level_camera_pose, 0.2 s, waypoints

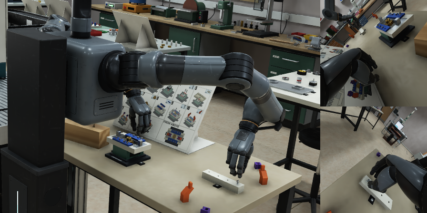R 320 663 1493, -1 100 0, -55 -1 -84, 19, tips 17 29 123, 25 64 125, 6 64 124, -13 40 67. L -38 692 1905, 1 100 0, -66 0 75, 19, tips 17 -29 123, 25 -64 125, 6 -64 125, -13 -41 67. Base. Camera 734, 2 29 96, 100 -8 0
R580666623499600500445499416019t500500500i500500500m500500500r500500500 L490673726501600500434500575019t500500500i500500500m500500500r500500500 B500500500

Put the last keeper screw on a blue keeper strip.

R580667623499600500445500416019m500501500r500500499 Li500499500
